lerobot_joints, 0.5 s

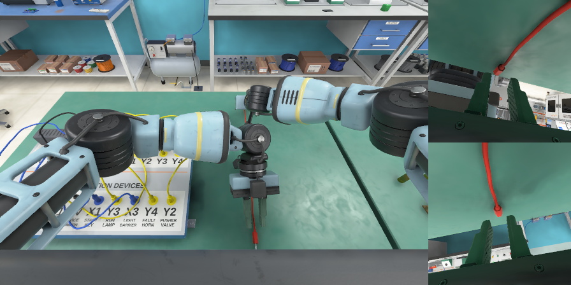R joints 107 16 -116 64 -133 41 -101, 739 -130 891, 73 2 -68, -2 100 0, 21. L joints 97 -4 -102 74 -53 83 78, 291 -103 888, -73 -6 -68, 10 -100 -1, 24. Torso joints 455. Base. Head 0 51. Camera 160 0 1365, 63 0 -78, 0 -100 0
{"right_j1.pos": 107.1, "right_j2.pos": 15.8, "right_j3.pos": -115.5, "right_j4.pos": 63.7, "right_j5.pos": -133.2, "right_j6.pos": 40.9, "right_j7.pos": -100.9, "right_grip.pos": 19, "left_j1.pos": 97.1, "left_j2.pos": -4.1, "left_j3.pos": -101.9, "left_j4.pos": 74.1, "left_j5.pos": -53.2, "left_j6.pos": 83.4, "left_j7.pos": 77.7, "left_grip.pos": 22, "t1.pos": 455.2, "forward.pos": 0.0, "left.pos": 0.0, "turn_left.pos": 0.0, "pan.pos": -0.1, "tilt.pos": 51.1}

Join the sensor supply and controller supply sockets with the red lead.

{"right_j1.pos": 106.2, "right_j2.pos": 14.7, "right_j3.pos": -115.5, "right_j4.pos": 60.7, "right_j5.pos": -132.2, "right_j6.pos": 39.6, "right_j7.pos": -102.3, "right_grip.pos": 19, "left_j1.pos": 96.7, "left_j2.pos": -3.9, "left_j3.pos": -102.1, "left_j4.pos": 75.5, "left_j5.pos": -53.7, "left_j6.pos": 82.5, "left_j7.pos": 77.8, "left_grip.pos": 22, "t1.pos": 455.2, "forward.pos": -0.1, "left.pos": 0.1, "turn_left.pos": 0.0, "pan.pos": 0.0, "tilt.pos": 51.1}
